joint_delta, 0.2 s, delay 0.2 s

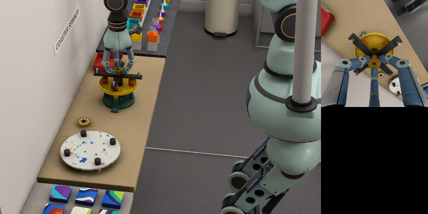R joints -13 33 97 -1 43 -104, 503 118 926, 1 1 -100, -46 89 1, 25, tips 0 -20 146, 18 11 146, -18 10 146. Torso joints 291. Base. Camera -41 1542 1840, 22 -79 -57, -96 -28 2

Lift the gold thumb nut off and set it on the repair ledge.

R497496500494503004485t500514493i484487491m515490491 B500500500
